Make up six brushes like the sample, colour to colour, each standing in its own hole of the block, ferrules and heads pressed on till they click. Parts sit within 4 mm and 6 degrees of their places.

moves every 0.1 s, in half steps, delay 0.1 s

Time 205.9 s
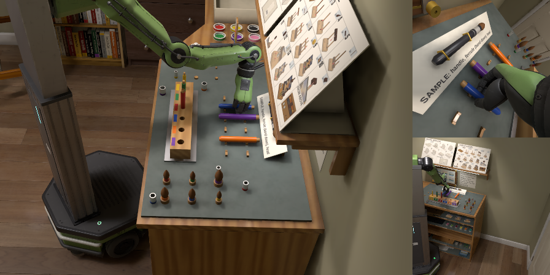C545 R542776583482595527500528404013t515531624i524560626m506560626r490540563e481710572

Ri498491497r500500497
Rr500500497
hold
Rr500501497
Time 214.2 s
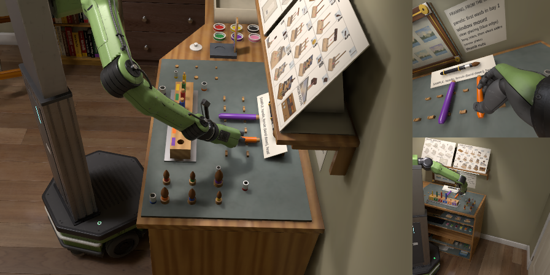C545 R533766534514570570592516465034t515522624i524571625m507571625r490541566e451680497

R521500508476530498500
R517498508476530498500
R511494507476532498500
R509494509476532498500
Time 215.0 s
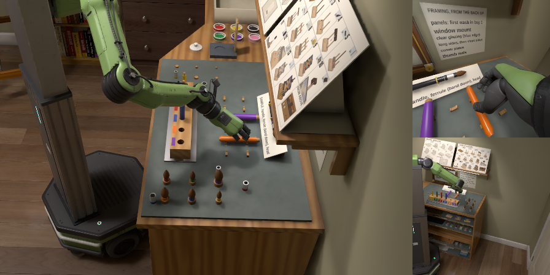C545 R540765536538587531567497426034t515522624i524571625m507571625r490541566e449695504

R507498511483530514500
R507498511484530517500
R507498509486530521500
R508498505488530523500
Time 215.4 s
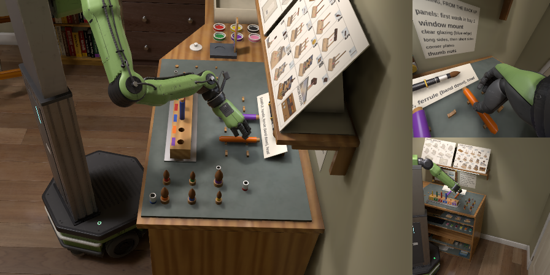C545 R541765538534593514552493415034t515522624i524571625m507571625r490541566e451704513

R508498505490528525500
R506500503491528527500
R506500503493528528500
R508498501495526528500
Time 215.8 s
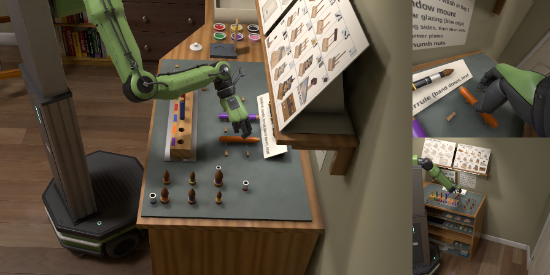C545 R542765539515599501532496405034t515522624i524571625m507571625r490541566e461712530

R508498499497526528500
R506500499499526528500
R506504499501524528500
R506506499503522528500
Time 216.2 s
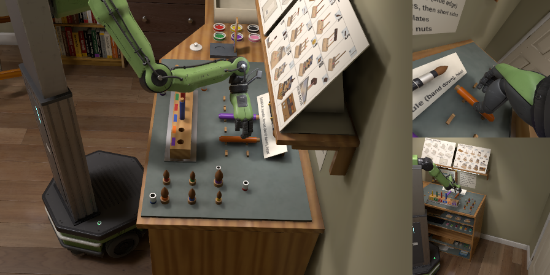C545 R543765539494600499514500401034t515522624i524571625m507571625r490541566e472711542

R504506498504518524500
R502508500504514516500
R500508498503510510500
hold
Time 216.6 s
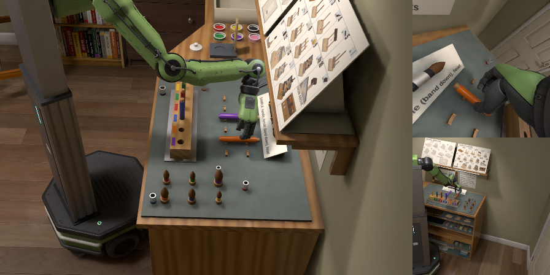C545 R543767539479598504502505400034t515522624i524571625m507571625r490541566e481707549

R500502498
R500502500500500500500
R500500500
hold
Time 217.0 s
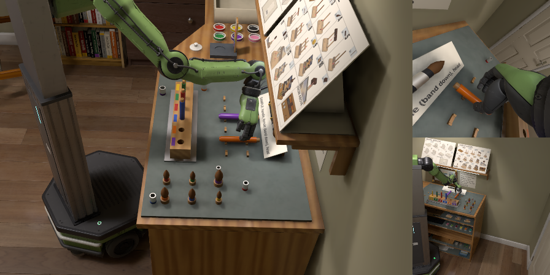C545 R543768538478597505500505400034t515522624i524571625m507571625r490541566e481706549

R500502500
R498520500502500500500
R498538500504500502500t500503500i500497500m500497500
R500540500504500500500t501506499i500498500m500497499
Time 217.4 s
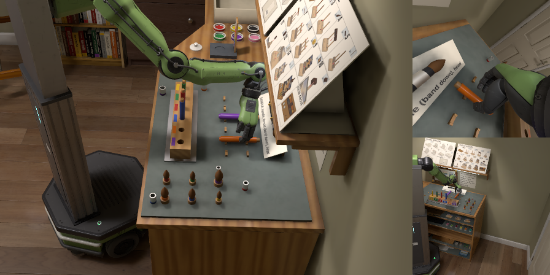C545 R543772538477597507500507400032t515523625i524570625m507570625r490541566e482706551

R500530500504500500500t500502500i500498500m500498500
hold
R500504500t500499500
hold
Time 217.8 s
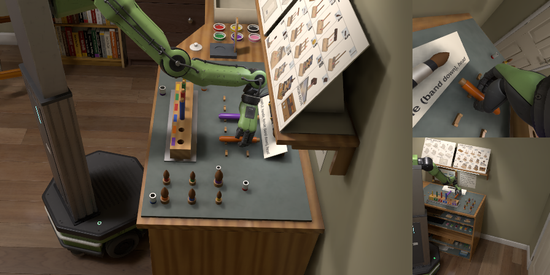C545 R543776538477597508500509400028t515525624i524568625m507568625r490541566e482706552

Rt500505500i500496500m500495500
Rt500504500
Rt500504500i500495500m500494500
Rt500504500i500495500m500494500
Ri500495500m500497500
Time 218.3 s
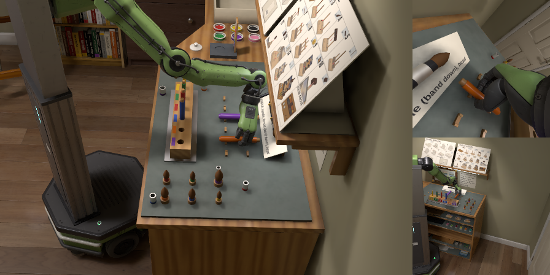C545 R543776538477597508500509400019t515529624i524564625m507563626r490541566e482706552

Rt500500499i500499500
Rt500507498i499498499m499496498
Rt501514496i499495498m499493497r500500497
Rt502518495i499492497m499491496
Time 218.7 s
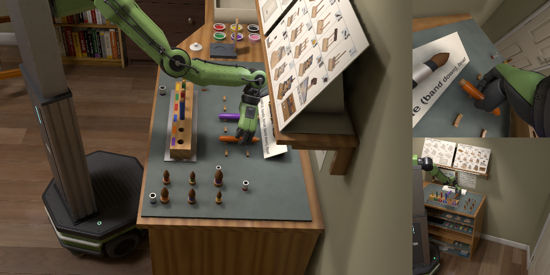C545 R543776538477597508500508400017t515529624i524562625m506561626r490541566e482706552

Rr500500497
Rr500500497
Rt501517495
Rr500500497
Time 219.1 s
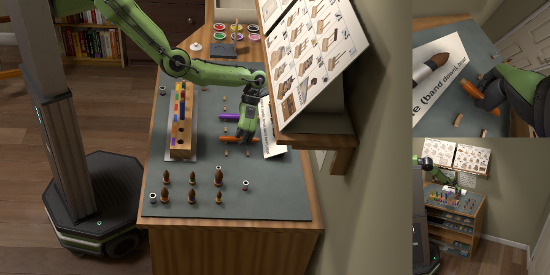C545 R543776538477597508500508400016t515530624i524561625m506561625r490541561e482706552

hold
Rr500501497
R500484502498500500500
R500460502496500502500
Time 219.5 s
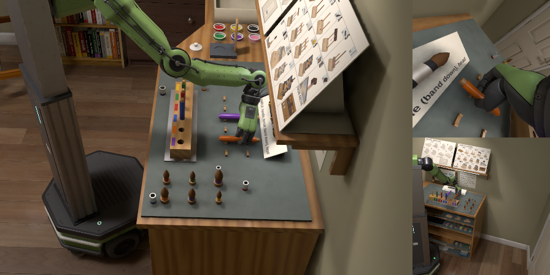C545 R543775539477597508500508400015t515530624i524561625m506561625r490542558e482706552

R498450504494496495500r500501498
R493458509493486487500
R489472515494478479500
R488480517496476476500
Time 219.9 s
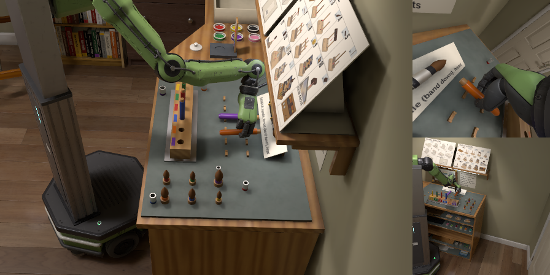C545 R542767540482598502507504400015t515530624i524561625m506561625r490542556e478708548

R488486519500474474500
R488490521502472474500
R488492521502472474500
R488492519504472474500
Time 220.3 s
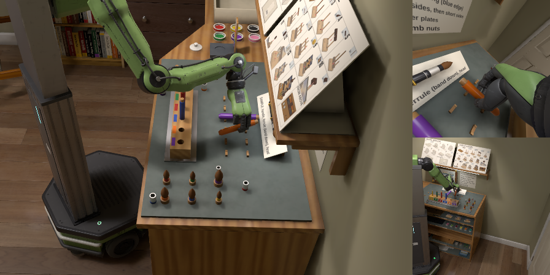C545 R540764544503600500529499404015t515530624i524561625m506561625r490543556e464713535

R488492519506472474500
R488494519508470475500
R490494517508470475500
R489494515510470477500
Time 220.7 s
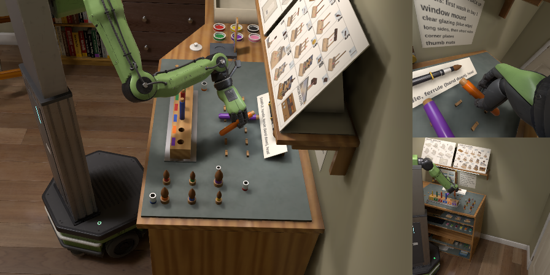C545 R539762547519598507546497411015t515530624i524561625m506561625r490543556e457712527

R489494515512470479500
R489494515514470479500
R489492513514470481500
R491492511516468483500
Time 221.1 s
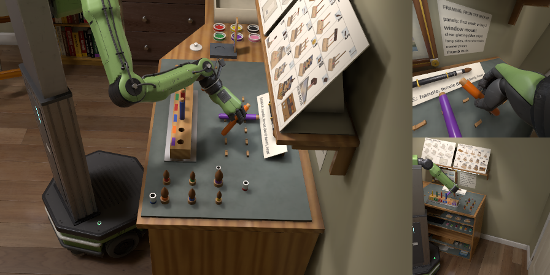C545 R537760551532592522566495425015t515530624i524561625m506561625r490543556e448704512

R491494511517468488500
R493494509519468490500
R493494507519466494500
R495494506518466496500
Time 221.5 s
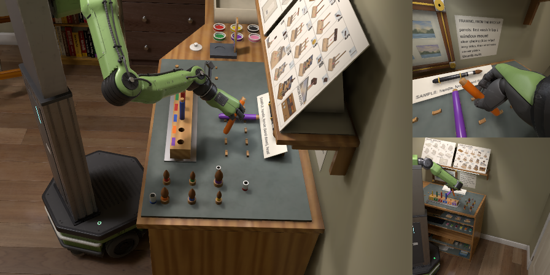C545 R536758554532585541581497442015t515530624i524561625m506561625r490543556e448691502

R495494506520466500500
R496494504520466502500
R494494503520466504500
R494494501522468504500
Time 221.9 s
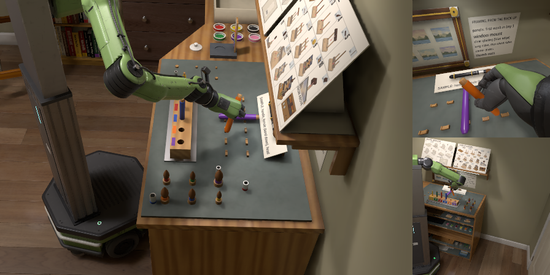C545 R534757555519578559593505464015t515530624i524561625m506561625r490543556e453679497

R490494497522468504500
R487492493522468504500
R481488488522466504500
R475486486522468504500
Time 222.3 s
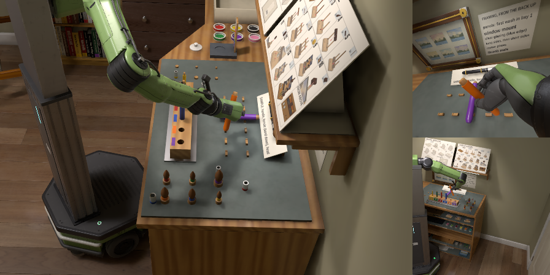C545 R531755554501568573599511488015t515530624i524561625m506561625r490543556e456674496

R469482483524468504500
R464478481524468502500
R458476478524468502500
R452472475526470500500
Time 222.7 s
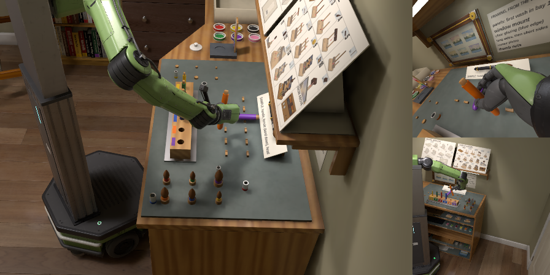C545 R523750550482555582598513513015t515530624i524561625m506561625r490543556e456673496

R446470473526470500500
R440468472526470500500
R431468469528470499500
R421472466528472499500
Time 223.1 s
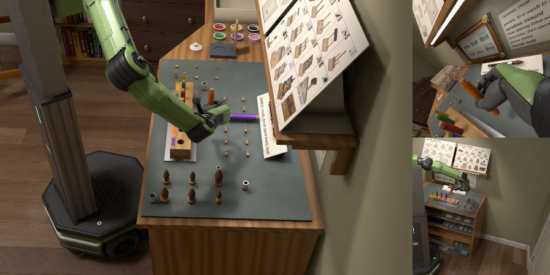C545 R510744545465539585593507535015t515530624i524561625m506561625r490543556e454674496

R413482464528478499500t500517494i498493498m500492497r500501500
R407496465526484498500
R422506475520494498500
R455514486510502499500
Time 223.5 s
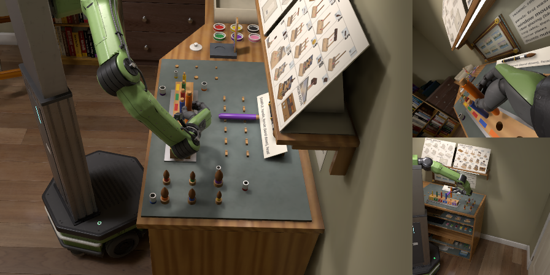C545 R492742538456525586589498546015t514531624i523561625m506561626r490543556e447679495

R482514496502506500500
R496510502500506500500
R500506502
hold
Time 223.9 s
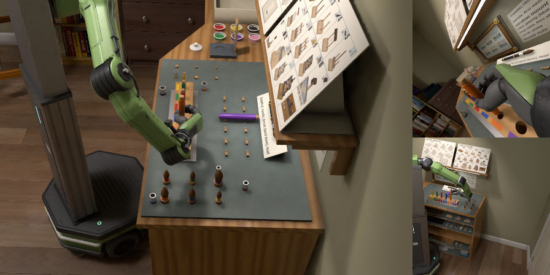C545 R490745537459523588590498543015t514531624i523562625m506561626r490543556e444682495

hold
hold
R498504502496500500500
R498510502492502499500
R498516502494506499500
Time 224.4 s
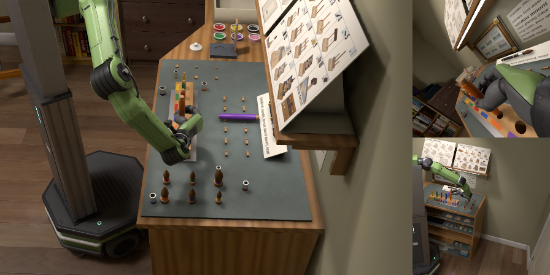C545 R489745537459525588591498542015t514531624i523562625m506561626r490543556e444681495

R498520500498510500500
R496526500500514500500
R496532498500518500500
R496538500498520500500
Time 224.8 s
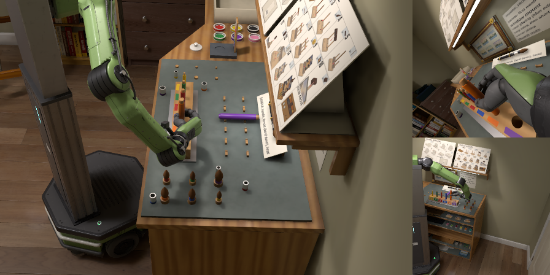C545 R489749537465526590593499537015t514531624i523562625m506561626r490543556e441684495

R496540500498520500500
R498532500500516500500
R498520500500512500500
R500510500
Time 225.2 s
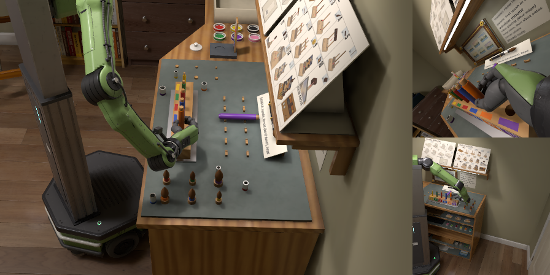C545 R489758537478526594597499523015t514531624i523562625m506561626r490543556e435691498

hold
hold
R500500500
Rt501512496i500494498m500493497
Rt500504499i500498499m500498499
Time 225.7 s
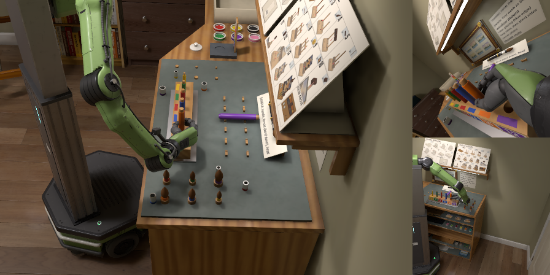C545 R489758537479527594598499522016t514531624i523561625m506561626r490543556e435691498

R500500498t500499500i500501500m500501500
Rt500498500i499503500m500502500
R502498496t500497500i499504500m500503500
R508488477502498500500t500496500i500504500m500504500
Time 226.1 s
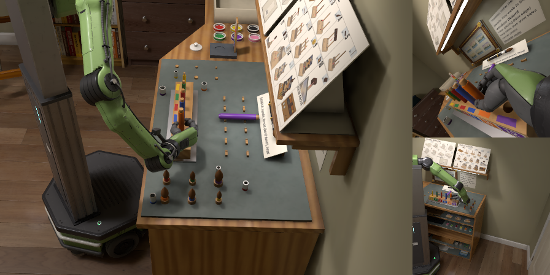C545 R489758537479527594598499522021t514528624i523564625m506564626r490543556e435691498

R520480456500498502500i501504500m500506500r500498504
R546492454491506505500t501495500i501506500m500507499r500499505
R571508466483518510500r500499505
R584524486479524512500m500503500r500499505
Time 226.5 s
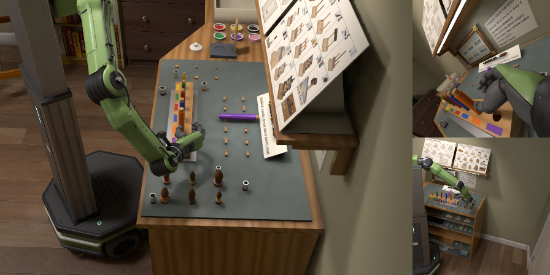C545 R498757528483531593599504516033t515523624i524571625m506571625r490542560e440689498

R582532502477526512500r500499505
R575536515475528510500r500499504
R568536522475530510500
R562536526477532510500
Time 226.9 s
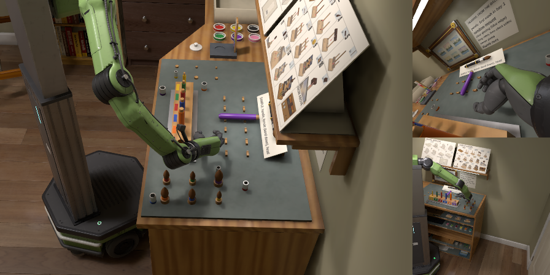C545 R515764530498546589599514496035t515522624i524572625m506572625r490541566e444689498

R558532527477532510500
R554526529475532508500
R552518529475532506500
R548510525475532506500
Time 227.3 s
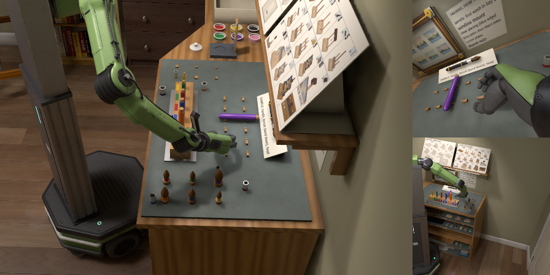C545 R527770535513560579594517471035t515522624i524572625m506572625r490541566e445689499

R544500522478532504500
R538494520478532504500
R535488517478534502500
R531482515478534500500
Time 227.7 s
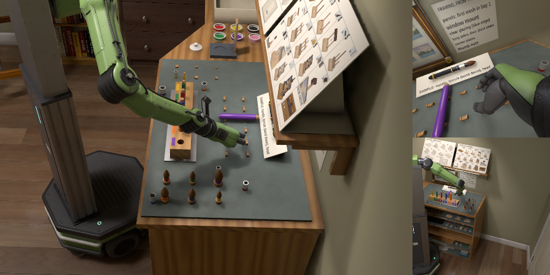C545 R536770539528572563584514448035t515522624i524572625m506572625r490541566e447689500

R527480515478532500500
R525478514478532500500
R523478514480534500500
R522478518480534504500
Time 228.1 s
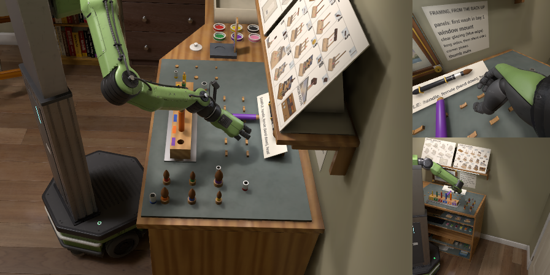C545 R542766541541580544569504428035t515522624i524572625m506572625r490541566e448694504

R522478520481534506500
R522482524483534512500
R524490524486532517500
R523500530490528523500
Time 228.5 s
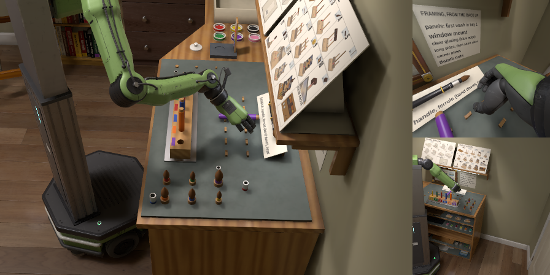C545 R547762545542588523550500413035t515522624i524572625m506572625r490541566e452707517

R523506534493526528500
R514508540497524532500
R504508543499522532500
R494504542501520532500
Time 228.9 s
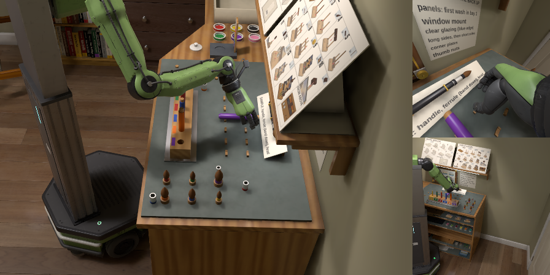C545 R549764553525596515533507406035t515522624i524572625m506572625r490541566e462715536

R489502537501520532500
R485502535501520532500
R485504537503520534500
R485506537503520534500
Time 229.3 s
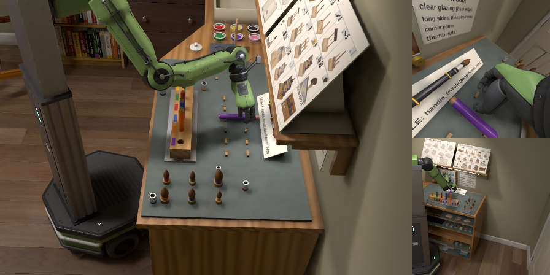C545 R546765561503599515516514402035t515522624i524572625m506572625r490541566e471715550

R487506535503518532500
R489508527504514526500
R494508520502510520500
R497506510501506514500
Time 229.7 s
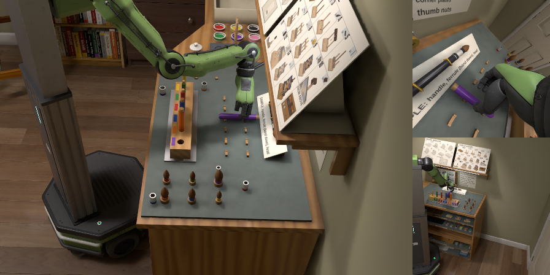C545 R543767567485597518502518402035t515522624i524572625m506572625r490541566e479712561

R499504506
R500502502500502502500
hold
R500500500500500500500
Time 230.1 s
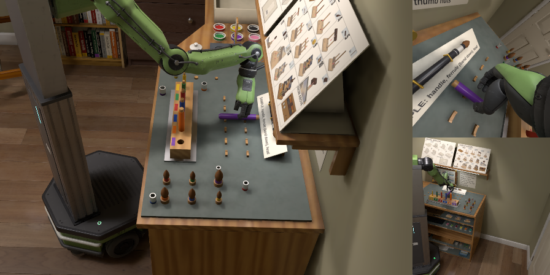C545 R543767568483597518500519402035t515522624i524572625m506572625r490541566e480710562

hold
R500504500
R500520500
R500538500502500500500t500503501i500498501m500497500
R500538500502500500500t500504500i500499500m500498499
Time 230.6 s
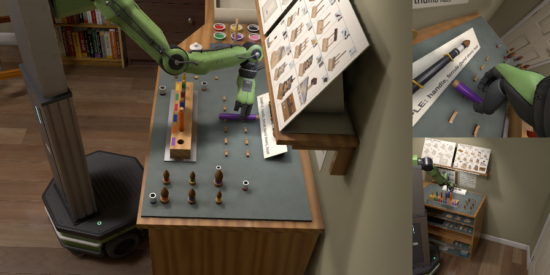C545 R543770568482597519500519402035t515522624i524572625m506572625r490541566e480711563

R500528500t500502500i500498500m500498500
R500514502
hold
R500500500500500500500
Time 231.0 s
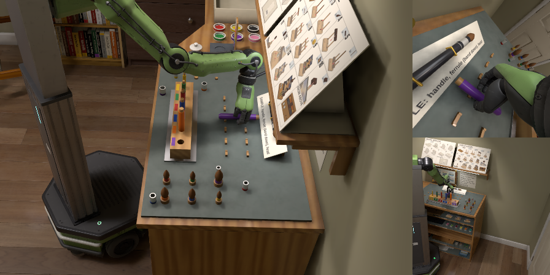C545 R543775568482596520500520402030t515524624i524570625m506570625r490541566e480711564

Rt500503500i500496500m500496500
R500500500t500504500i500495500m500495500
Rt500504500i500495500m500495500
Rt500504500i500495500m500495500
